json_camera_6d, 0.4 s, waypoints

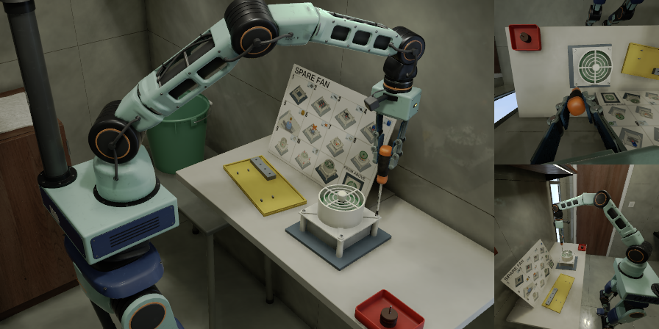R 334 -19 1337, -1 85 53, -79 -33 52, 29. Base. Camera 955, 0 -84 -54
{"arm": {"position": [0.334, -0.019, 1.337], "rotation": [-0.618, 0.416, -0.667, -0.786, -0.335, 0.520], "gripper": 0.029}, "base": [0.000, 0.000, 0.000]}

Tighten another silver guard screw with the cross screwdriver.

{"arm": {"position": [0.334, -0.017, 1.338], "rotation": [-0.998, -0.036, 0.047, 0.059, -0.541, 0.839], "gripper": 0.001}, "base": [0.000, 0.000, 0.000]}
